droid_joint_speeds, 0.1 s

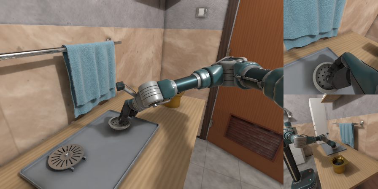R joints 78 64 -93 111 -146 69 -55, 596 -261 50, 38 29 -88, 60 -80 0, 0, tips 15 36 124, 17 58 126, 6 44 67, -10 40 59, -21 40 54. Torso joints 595. Base. Camera 245 181 418, 45 -80 -40, -87 -50 2

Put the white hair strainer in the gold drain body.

[0.15, 0.37, 0.13, 0.13, 0.23, 0.16, -0.11, 1.00, 0.000, 0.000, 0.000, 0.000, 0.000, 0.000, 0.000, 0.000, 0.000, 0.000, 0.000, 0.000, 0.000, 0.000, 0.000, 0.000, 0.000, 0.000, 0.00]
